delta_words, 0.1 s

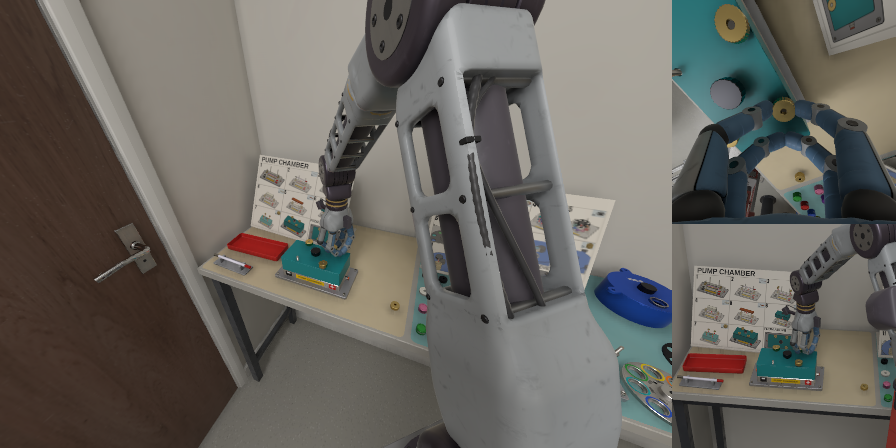R 3 441 540, 0 100 0, 76 0 65, 19, tips 19 -17 146, 18 18 146, -18 6 142, -18 -5 141. Base. Head -18 33. Camera 541, 0 54 84, 100 0 0

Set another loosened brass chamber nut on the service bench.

R right 5 up 1 away 8 ccw 30 close 14t500517492i500474488m500488494r500511494 B500500500 E501500
